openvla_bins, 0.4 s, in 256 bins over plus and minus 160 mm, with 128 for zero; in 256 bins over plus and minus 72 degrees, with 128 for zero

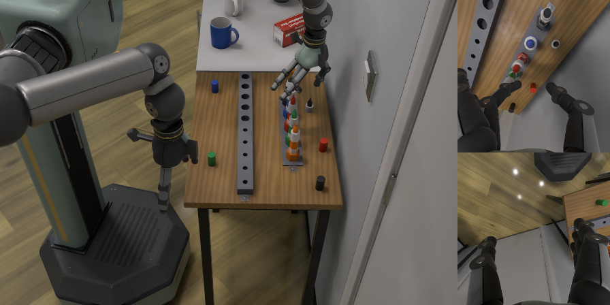R -119 61 1176, 1 69 73, 25 -70 66, 126, tips 0 -75 145, 23 74 147, 0 74 147, -23 74 147. L 230 -195 1532, 1 69 73, 90 -33 30, 41, tips 0 30 145, 23 -103 129, 0 -29 147, -23 -100 131. Base. Camera 1156, -1 -69 -73

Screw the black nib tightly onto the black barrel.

128 128 128 128 128 128 255 128 128 128 128 128 128 128 128 128 128 128 128 138 114 158 127 75 72 84 128 128 128 128 128 128 128 128 128 128 128 128 128 128 128
